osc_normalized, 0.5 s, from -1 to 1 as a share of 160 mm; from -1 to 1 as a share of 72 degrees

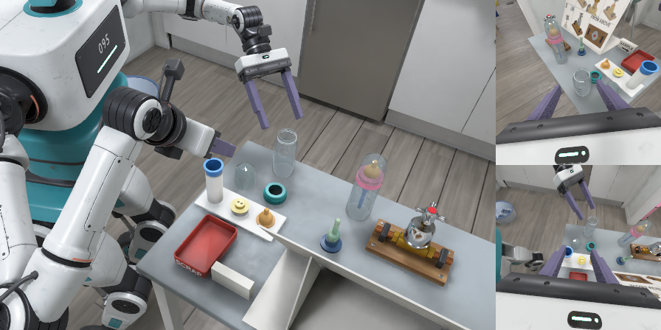R 382 -109 236, 28 62 -74, 92 -39 2, 61. L 504 111 136, 43 -64 -64, -80 -60 6, 88. Base. Camera 513 -672 773, -8 69 -72, 99 14 2

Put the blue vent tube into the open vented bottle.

[-0.070, 0.305, -0.431, -0.201, 0.110, -0.083, 0.05, -0.047, 0.092, -0.197, -0.127, -0.116, -0.175, -0.38, 0.000, 0.000, 0.000]
